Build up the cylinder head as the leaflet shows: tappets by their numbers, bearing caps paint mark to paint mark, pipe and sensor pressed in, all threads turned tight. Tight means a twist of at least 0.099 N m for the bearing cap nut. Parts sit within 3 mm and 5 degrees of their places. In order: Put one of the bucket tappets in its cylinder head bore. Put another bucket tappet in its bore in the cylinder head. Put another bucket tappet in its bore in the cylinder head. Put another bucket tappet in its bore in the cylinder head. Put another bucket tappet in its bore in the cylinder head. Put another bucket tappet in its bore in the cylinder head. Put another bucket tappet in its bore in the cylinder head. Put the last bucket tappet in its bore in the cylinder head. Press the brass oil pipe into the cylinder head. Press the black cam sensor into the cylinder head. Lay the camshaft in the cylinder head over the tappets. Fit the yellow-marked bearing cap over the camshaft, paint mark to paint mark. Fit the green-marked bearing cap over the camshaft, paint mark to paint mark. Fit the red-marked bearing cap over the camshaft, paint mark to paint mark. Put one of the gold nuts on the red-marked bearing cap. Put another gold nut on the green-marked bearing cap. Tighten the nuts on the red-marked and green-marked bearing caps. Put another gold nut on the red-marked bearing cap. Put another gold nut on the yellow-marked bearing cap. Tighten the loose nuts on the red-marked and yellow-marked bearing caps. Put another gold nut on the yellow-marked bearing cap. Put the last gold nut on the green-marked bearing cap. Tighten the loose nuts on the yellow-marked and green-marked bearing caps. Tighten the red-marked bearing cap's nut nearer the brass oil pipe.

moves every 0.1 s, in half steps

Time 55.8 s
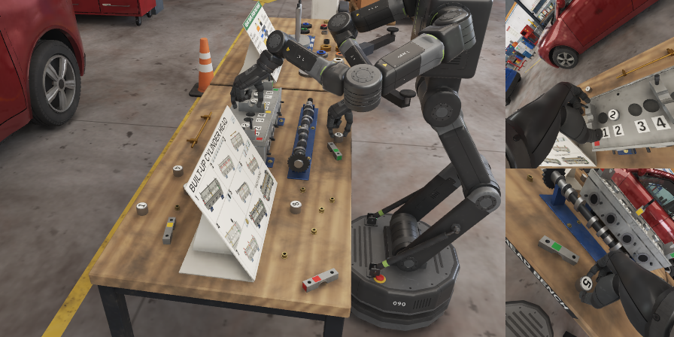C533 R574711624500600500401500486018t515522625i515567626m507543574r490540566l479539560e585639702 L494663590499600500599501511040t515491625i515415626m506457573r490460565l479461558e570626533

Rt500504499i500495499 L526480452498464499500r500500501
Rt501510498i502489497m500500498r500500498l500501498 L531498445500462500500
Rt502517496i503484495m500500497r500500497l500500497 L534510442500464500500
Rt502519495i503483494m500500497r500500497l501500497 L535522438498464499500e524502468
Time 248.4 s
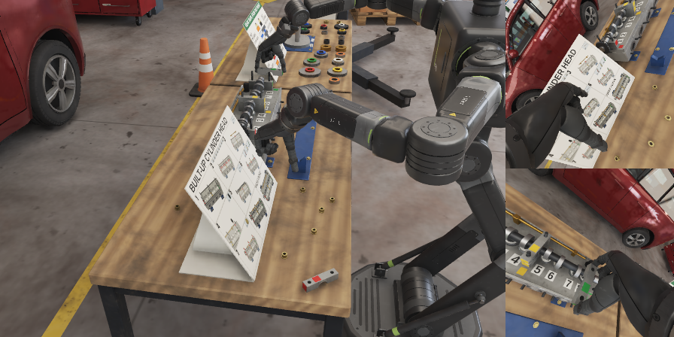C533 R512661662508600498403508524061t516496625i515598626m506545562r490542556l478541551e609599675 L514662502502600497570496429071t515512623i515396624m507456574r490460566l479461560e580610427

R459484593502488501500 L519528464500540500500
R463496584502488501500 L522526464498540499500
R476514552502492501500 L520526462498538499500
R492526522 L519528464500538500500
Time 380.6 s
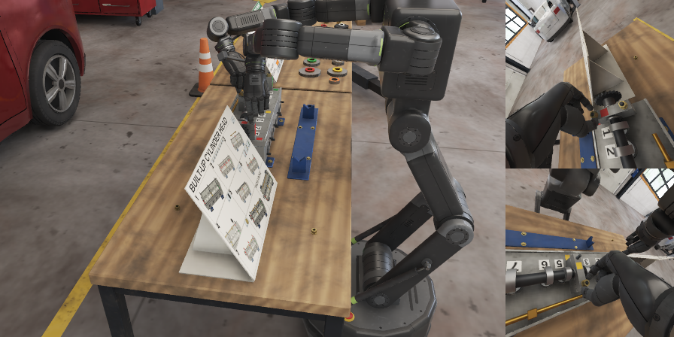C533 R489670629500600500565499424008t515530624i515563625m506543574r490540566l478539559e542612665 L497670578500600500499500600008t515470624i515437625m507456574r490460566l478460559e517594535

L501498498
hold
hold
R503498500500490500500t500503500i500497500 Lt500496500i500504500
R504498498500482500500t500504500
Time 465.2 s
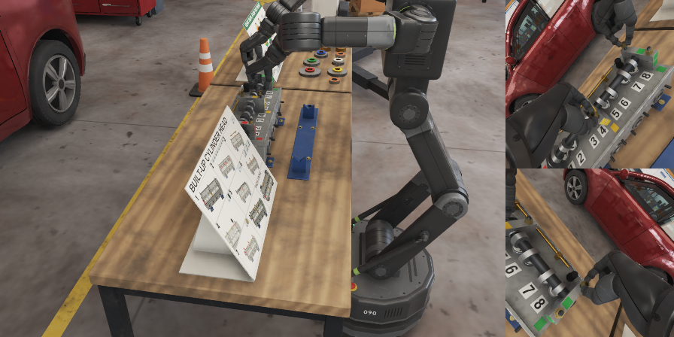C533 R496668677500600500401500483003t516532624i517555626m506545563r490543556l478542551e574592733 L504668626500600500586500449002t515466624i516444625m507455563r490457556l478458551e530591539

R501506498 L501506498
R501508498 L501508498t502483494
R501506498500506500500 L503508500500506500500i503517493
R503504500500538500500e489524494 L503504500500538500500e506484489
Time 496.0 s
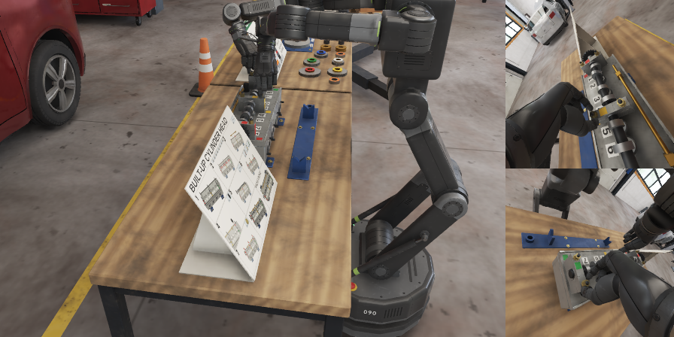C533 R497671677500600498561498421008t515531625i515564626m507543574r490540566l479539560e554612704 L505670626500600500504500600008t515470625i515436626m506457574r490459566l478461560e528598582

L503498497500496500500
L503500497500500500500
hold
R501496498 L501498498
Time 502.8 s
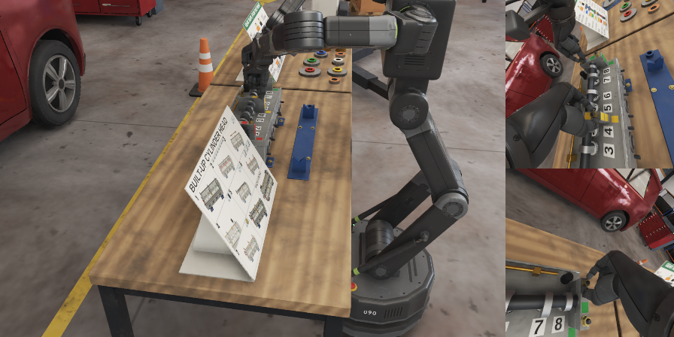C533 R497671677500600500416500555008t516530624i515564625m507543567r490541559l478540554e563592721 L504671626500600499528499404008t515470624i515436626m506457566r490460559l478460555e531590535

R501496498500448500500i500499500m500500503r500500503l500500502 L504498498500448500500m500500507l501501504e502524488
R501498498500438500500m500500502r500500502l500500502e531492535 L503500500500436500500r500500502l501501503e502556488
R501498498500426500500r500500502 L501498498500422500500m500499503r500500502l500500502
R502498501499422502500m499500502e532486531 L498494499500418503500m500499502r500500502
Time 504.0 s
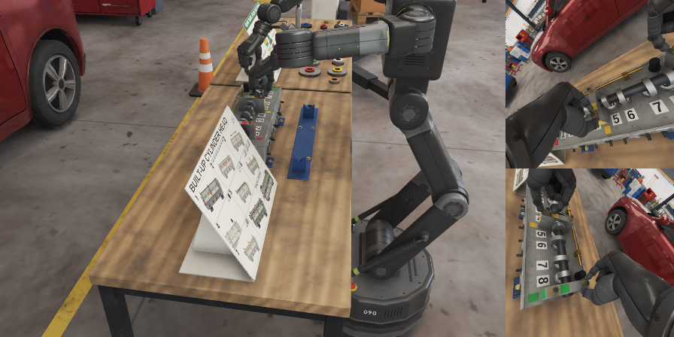C533 R496671677500600500429501430008t515530624i515563625m506543574r490540566l478539560e574594734 L505670626500600500600500508008t515470624i515437626m507456574r490460566l479461560e527605549

R503498497500432500500e497596497 L501498498500434500500e495516557
R503498497500422500500e487606482 L503500497498422499500e496518569
R503500503500412500500 L503500500498412499500e497498577
R501498498499400502500 L503500500500402500500e499480587
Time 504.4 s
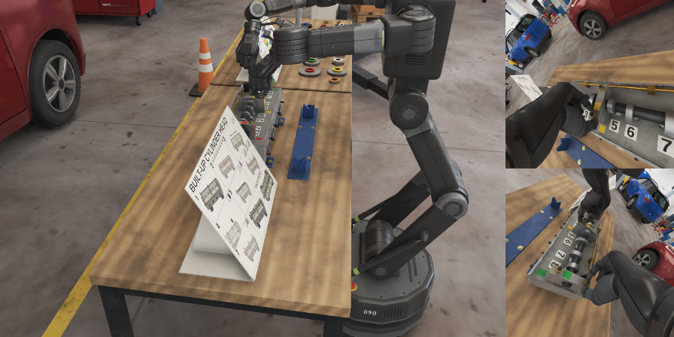C533 R497671678500600500481500402008t515530624i515563625m506543574r490540566l478539560e571611730 L505671626500600500577499564008t515470624i515437626m507456574r490460566l479461560e526607563

R502498494500394500500 L503496497499396502500e503464582
R502498494502396501500 L503496497500398500500e507464577
R502494494502408501500 L503496497500410500500e508470566
R502492494502424501500 L503496497500426500500e508468550
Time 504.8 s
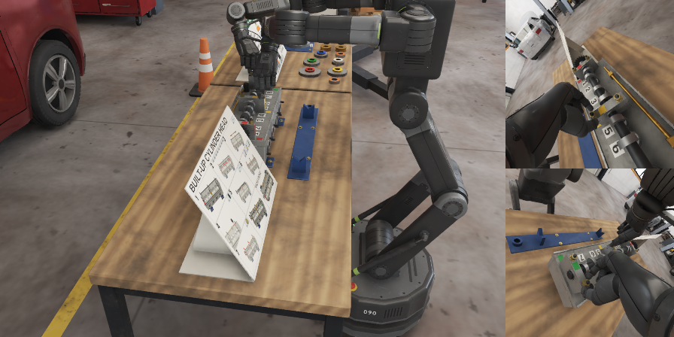C533 R497671677500600498550498413008t515530624i515563625m506543574r490540566l478539560e557612711 L505671626500600500517500598008t515470624i515437626m507456574r490460566l479461560e527600578

R503496497504454501500 L504498498500456500500
R503496500504482501500 L503496500500482500500
R503496500
L501498498
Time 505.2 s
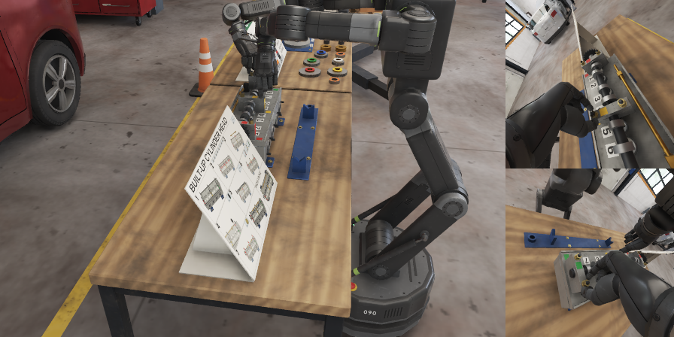C533 R497671677500600499561499421008t515530624i515563625m506543574r490540566l478539560e553612704 L505671626500600500504500600008t515470624i515437626m507456574r490460566l479461560e528598582

hold
hold
hold
L501500496
hold
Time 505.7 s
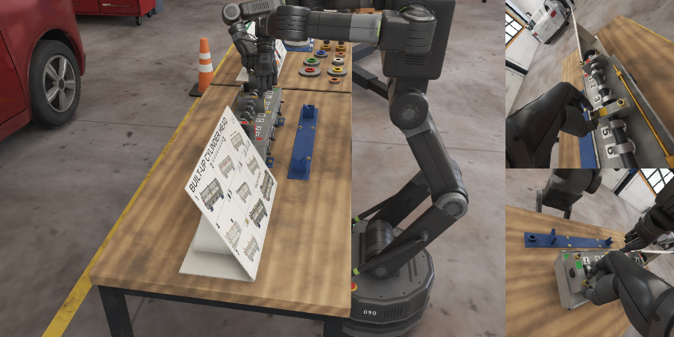C533 R497671677500600500561500421008t515530624i515563625m506543574r490540566l478539560e553612703 L505671626500600500504500600008t515470624i515437626m507456574r490460566l479461560e528598582

hold
hold
R503498500500488500500t500505500i500496500 L501496498500488500500t500496500i500506500e504498508
R503498500500480500500i500495500 L501496498500478500500e502496514
Rt500505500i500495500 L501498498500484500500t500496500i501507499e504490514
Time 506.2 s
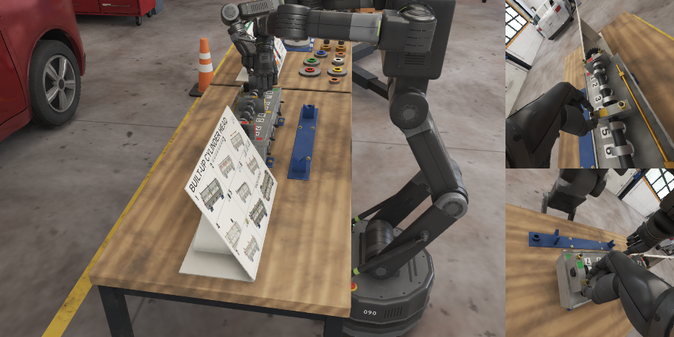C533 R497671677500600499567500426003t515534624i515561626m506543574r490540566l478539560e552611700 L505671626500600499496501600004t515468624i516441626m507456574r490460566l479461560e528598583

Rt500505500i500499500 L503498497500496500500t500501500i501506500
R504498498500504500500t501504499i501495499l501500499 L503496497502504501500t501494498i501507497m500500499r500500499l500500499
R504498498500512500500t501510496i502489496m500500498r500500498l501501498 L501498498502512501500t501487496i502513495m500500497r500500497l500500497
R503498497500548500500t502516493i503483493m500500497r500500497l501500497 L500498500500548500500t502482494i503517492e500476490
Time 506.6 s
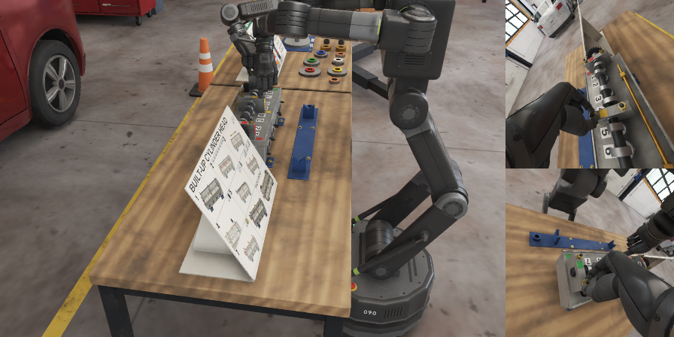C533 R497671677500600500565500424001t515535625i516559626m506543573r490540565l479539559e552611701 L505671626500600500498500600002t515467624i516444626m507456573r490460565l479461559e528596583

R501498498500586500500t502517493i503483493m500500497l501500497 L501498498500586500500i503516493m500500497r500500497l501500497
R502496501500604500500t502518494m500500497r500500497l501500497e568504614 L501496498500604500500t502483494i503516493m500500497r500500497l501499497
R503496500499608502500t502517494m500500497r500500497 L501496498500606500500i503516494m500500497
R501496498499606502500i502484494m500500497l500500498e569486589 L500498497500604500500m500500497r500500497l500500498e493484435
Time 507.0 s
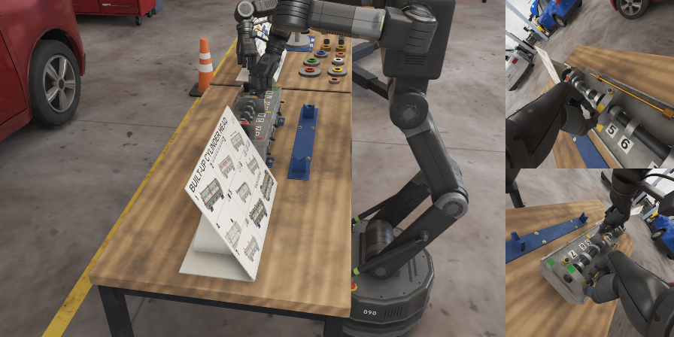C533 R497671677500600501501501400000t514536624i517558625m506543569r490540561l479539555e565612723 L505671626500600500563500578001t515466624i516444625m507456569r490460561l479460555e527588575

R501496498499602502500m500500497r500501497l500500498 L501498496500602500500m500500497r500499497l500500498e491508418
R501496498499588502500e544458548 L501496496502586501500
R500496497499574502500t504517494m500500497r500501497l500501498e524434527 L500498497502570501500i502517493m500500497r500499498l500499498
R501496498499566502500e507418508 L501498498500564500500e503496446
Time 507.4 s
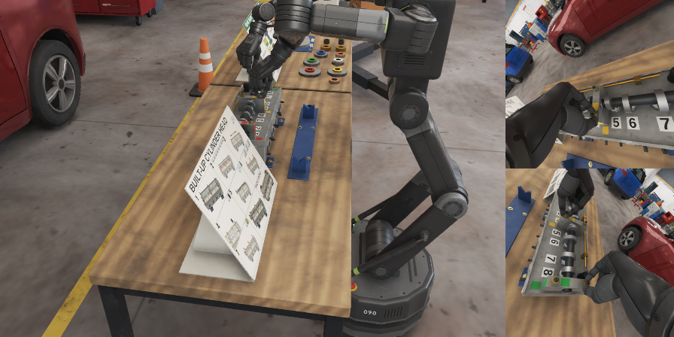C533 R497671677500600500440501420000t514535624i516558625m506544566r490541558l479540553e574603734 L505671626500600500597500523001t515466624i516444626m507456566r490459558l478460553e526588561

R501496498500560500500t504517494m500500497r500501498l500501498 L501496498500560500500
R501496498500556500500e493434487 L501498496501556498500m500499498r500499499l500499499
R501496498500552500500 L501498496501550498500
R504496498500550500500i503485494m500501499r500501499l500501499 L500498497502550501500e507492462
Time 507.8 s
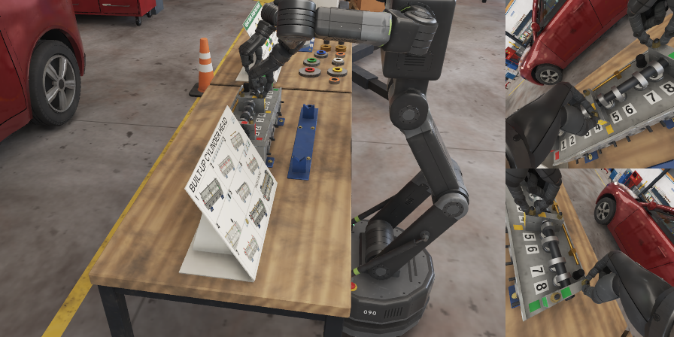C533 R497671677500600500412500452000t515535624i516558625m506544564r490542557l478541551e574589732 L505671626500600500598500481002t516466624i516443626m507455563r490458557l478458551e528587550

R504498498500554500500 L501498498502554501500t501484495r499499499
R501498498500566500500 L501498498501564498500
R501496498500574500500e480514484 L500498497501570498500e514480467
R501496498500566500500 L501498496500564500500
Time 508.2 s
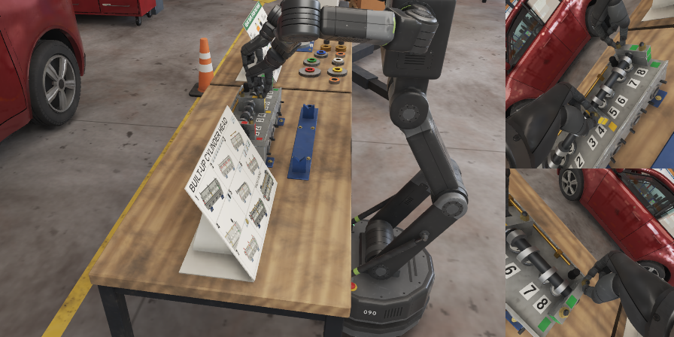C533 R497671677500600500401500489001t514536624i517558625m506545563r490543556l478541551e571588730 L505671626500600500583500444002t516466624i516443626m507455563r490458556l478458551e530584542

R501496498500548500500 L501498496500546500500
R501496498500534500500 L500498497501532498500
R501496498502530501500t505517494 L500498497501526498500
R501496498503530500500 L501498498501526498500
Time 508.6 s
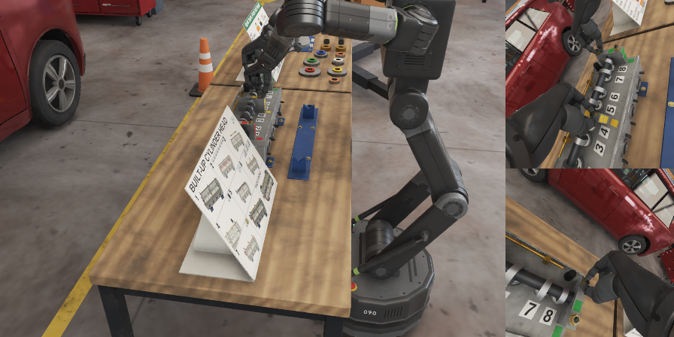C533 R497671678500600500403500525001t514535624i517558625m506545563r490543556l478541551e568590727 L505671626500600500557500418001t516465624i516443626m507455563r490458556l478458551e531580541

R501496498501528498500e480498476 L501498498498526499500
R501496498500528500500 L501498498498526499500
R501496498500528500500 L500498497500526500500e505466532
R501496498500530500500 L498498499500526500500
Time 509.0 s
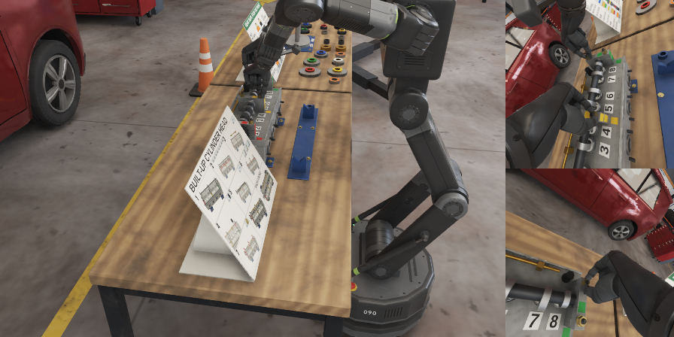C533 R497671678500600500411500545001t515535624i517558625m506545563r490543556l478541551e565590723 L505671626500600500539500408001t516465624i516443626m507455563r490458556l478458551e532572547

R501496498500530500500 L498498499500528500500
R500496497500530500500 L501498498500532500500t499484494r500499500
R500496497501530498500 L501498496500532500500
R501496498500530500500e482500475 L500498497500530500500e498576465
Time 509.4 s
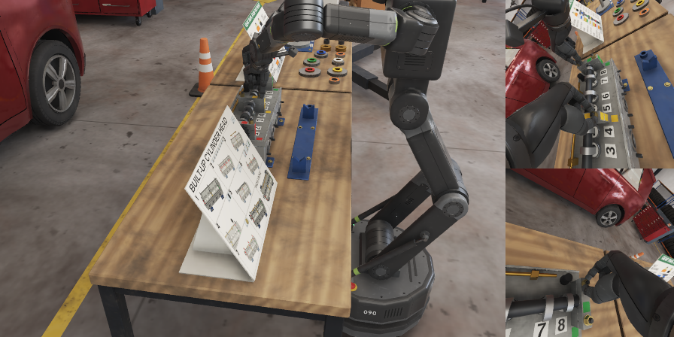C533 R497671677500600500423500564001t514535624i517558625m506545563r490543556l478541551e562591719 L505671626500600500518500402001t516465624i516443626m507455563r490457556l478458551e531585539

R501496498500530500500t506517494 L500498497500530500500
R501496498500534500500 L500498497500534500500e498566486
R501498498500556500500 L501498498500556500500e496588502
R500498500500580500500 L500498497500580500500
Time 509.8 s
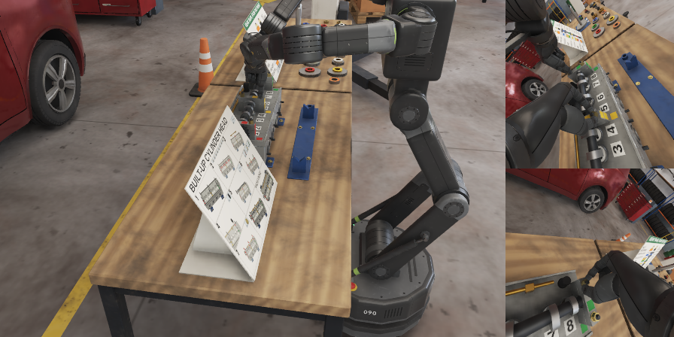C533 R497671677500600500445500584001t516535624i517558625m506545563r490543556l478541551e558593713 L505671627500600500488500401001t515466624i516443626m507455563r490457556l478458551e530601535

R498498499500596500500e463526431 L500498497500598500500
R501498498500604500500 L501498498500604500500
R501498498498596499500 L500498500500596500500
R500498500500578497500 L500498500500578500500
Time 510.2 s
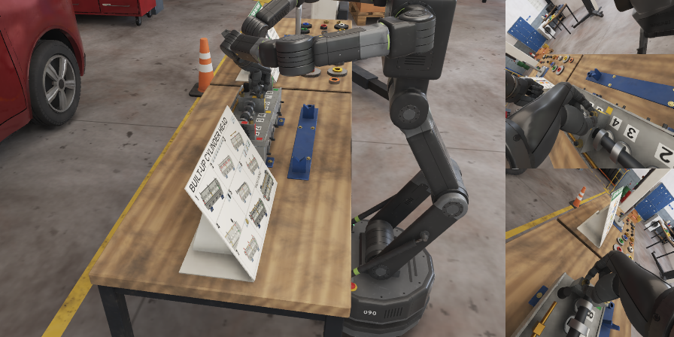C533 R497671677500600500513500599001t515535624i517558625m506545563r490543556l478541551e551599700 L505671626500600501426501433001t515465624i516442626m507455563r490457556l478458551e527609550

R503496500501550498500 L501498498497550500500
L501498498497520500500
hold
hold
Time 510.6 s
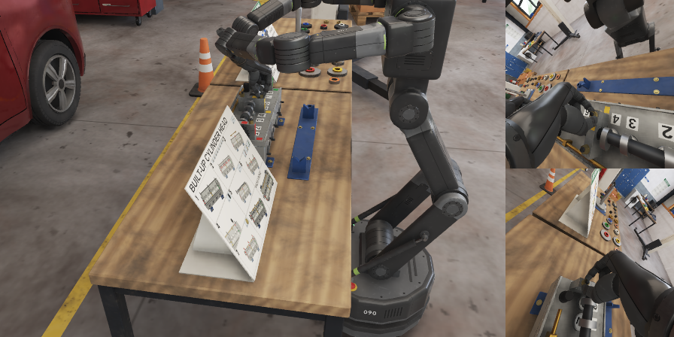C533 R497671677500600500535499594001t516535624i517558625m506545563r490543556l478541551e550602696 L505671626501600501413501450001t515465624i516442626m507455563r490457556l478458551e526610557

R500498500499498502500t503512496i500490497 L501498498499498502500t500491497i502513496
R500496500499490502500t500503499i500498499e499490502 L500498500499490502500t500498499i500503499
R499496502500454500500t500499500i501500500 L500498500499454502500t500501500i500499500e503492458
R500498503500416500500t500498500i501501500 L498498499499416502500t500501500i500498500
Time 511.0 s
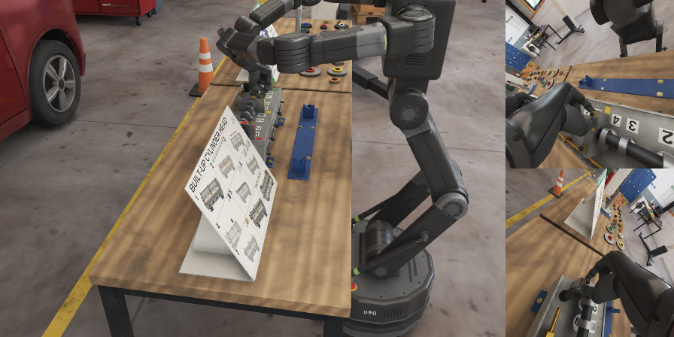C533 R497671677500600500520500598003t515534624i516559625m506545563r490543556l478541551e551599698 L505671626500600500421500439003t515466624i516441626m507455563r490457556l478458551e527609553

R502496501500398500500t500498500i500501500 L500498497499398502500t500502500i500498500e518484404
R503498500500398500500t500498500i500502500 L501498498500396500500t500503500i499499499
R504498501500410500500e530470558 L502496501503406500500e516460436
R504498501500424500500e516480528 L502496501502420501500t501500500i500500499e512442463
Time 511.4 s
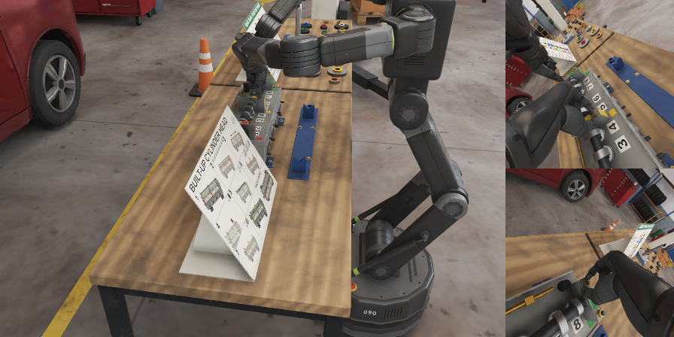C533 R497671677500600500450500587007t516531624i517561625m506545563r490543556l478541551e557593712 L504671626500600499481499402007t514469624i515438626m507455563r490457556l478458551e530604536

R503498500500430500500i499501500m500499504r500498502l500499501 L502496501502430501500
R502498501497436500500m500499506r500498506l501498505 L503498500502438501500i500498500m500502503r500502503l501502502
R502496501497444500500i499501500m500500503 L503498500500444500500t500501500m500501503r500503504l500501503
R502498501499448502500m500500506 L504498501501446498500t500501501i500499500m500501507r500502506l501502505e501486498
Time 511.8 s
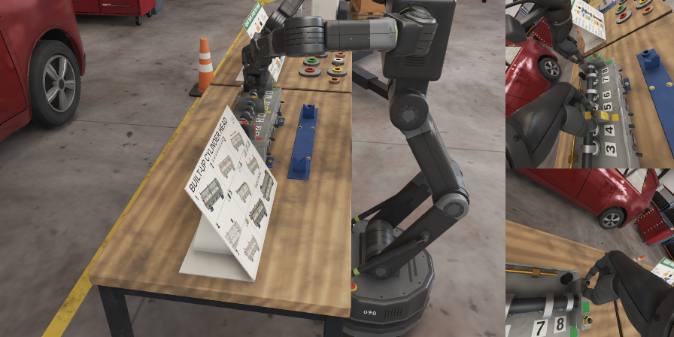C533 R497671677501600500416500554007t516531624i516562626m507544568r490540561l479539555e563590721 L504671626500600499528500404007t515468624i515437625m507456565r490459559l478460553e531591534

R502498501499448502500m500500505r500500502l500500502 L504498501501446498500l500501504e502528488
R501498498500436500500t499500500m500500505r500500502e518502522 L503500497500434500500l500500502e500558487
R503498497500424500500i499500500r500500502l500500502 L503500497499422502500m499500502r500500502l500500502
R502496501499424502500m500500502r500500502e532486531 L498496499500420503500m499500502r500500502
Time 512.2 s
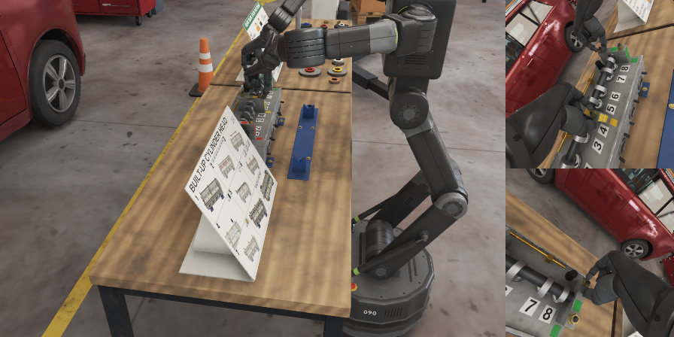C533 R497671677501600501400500509007t515531624i516563626m507544573r490540563l478539557e569589728 L505671626500600500569499428008t515469625i515436625m507457571r490460563l478460557e531600533

R503502503499434502500r500500502l500500502e518476512 L499498502502432501500m500500502r500500502
R502498501500440500500r500500502 L502496501500438500500m500500502r500500502l501500501
R500498500500444500500t500499500 L503496500500442500500m500500502l501500501
R498498499499448502500l501500501 L503500497497448500500m500500502
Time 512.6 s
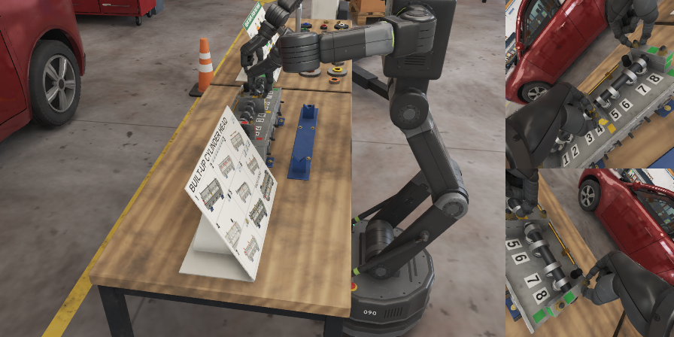C533 R497671677500600501407501464007t515531624i515563626m507544574r490540566l478539559e572584730 L505671626500600501595500468007t515469625i516436625m506457573r490460565l479461559e529604540

R500496500499452502500e507528513 L501500498497452500500l500500501e489506545
R501496498500452500500e513564526 L503500500500452500500
R503498500500452500500e512576523 L503498500500452500500
R503498500500448500500 L503498500498450499500
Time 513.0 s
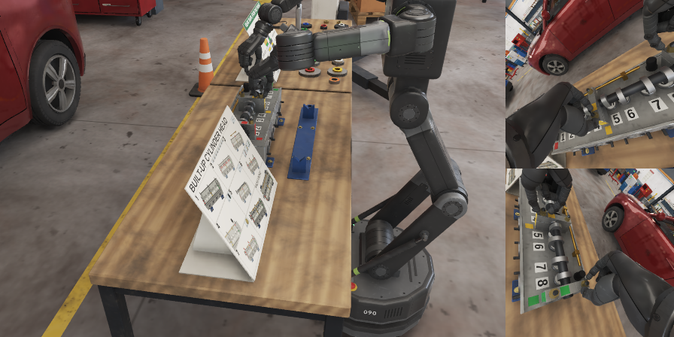C533 R496671677500600500425500434008t515530624i515563626m507544574r490540566l479539559e574594734 L504671626500600501600500503008t515469625i516436625m506457574r490460566l478461560e527606548

R503498497500434500500e498592499 L503500497498436499500
R501496496502422501500e487598482 L503496497500424500500e496518566
R503502500502412501500 L503500500500414500500e497500574
R501498498500402500500 L503500500498404499500e498474586
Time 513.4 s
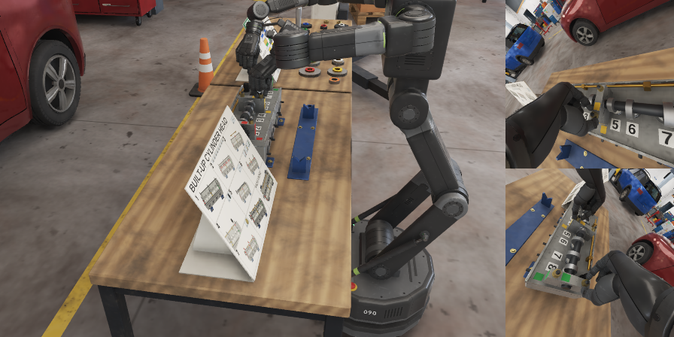C533 R497671677500600501471501404008t515530624i515563626m507544574r490540566l479539559e571611730 L505671626500600501584499555008t515469625i516436625m506457574r490460566l478461560e526609562

R503498497500396500500 L503498497497398500500e501454591
R504498495500392500500 L503496497499394502500e506456585
R504496495502406501500 L503494497500406500500e509464562
R502494494502424501500 L503496497500424500500e509474549
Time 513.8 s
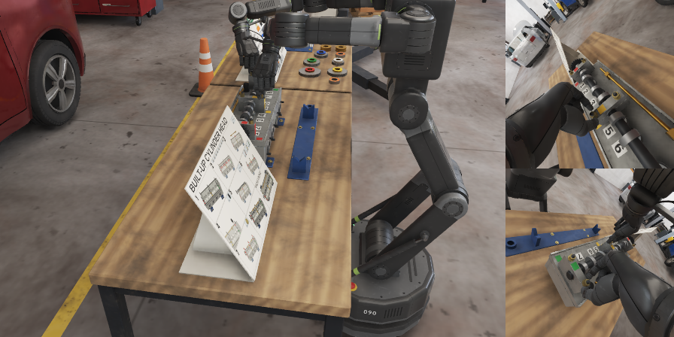C533 R497671677500600498543499410008t515530624i515563626m507544574r490540566l479539559e557612711 L505671626500600500525500597008t515469625i516436625m506457574r490460566l478461560e527600578

R504496495503452500500 L501498498500452500500
R504496498504480501500
hold
L504498498500500500500
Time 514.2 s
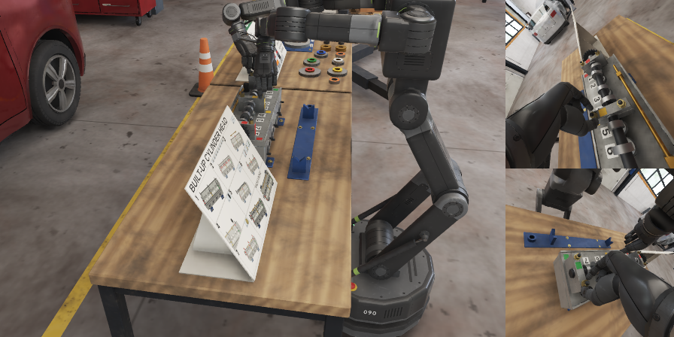C533 R497671677500600499561500421008t515530624i515563626m507544574r490540566l479539559e554612704 L505671626500600500504500600008t515469625i516436625m506457574r490460566l478461560e528599582

R501498498501500498500
hold
hold
R504498498502486501500t500501500i500498500 L500498497500490500500t500498500e500490510
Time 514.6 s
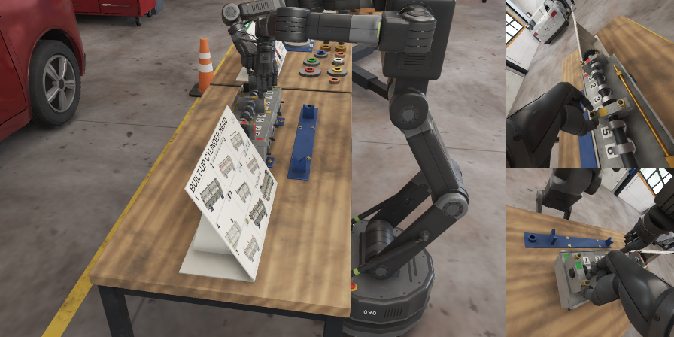C533 R497671677500600499561499421008t515530624i515563626m507544574r490540566l479539559e553612703 L505671626500600500504500600008t515469625i516436625m506457574r490460566l478461560e528599582

R504498498502476501500t500505500i501494500 L501498498500482500500t500494500i500504500e504486511
Ri500499500
Rt500505500 Lt500499499i500505500
R503498500500502500500t500502499i501494498 L503498497500502500500t500500499i501505500
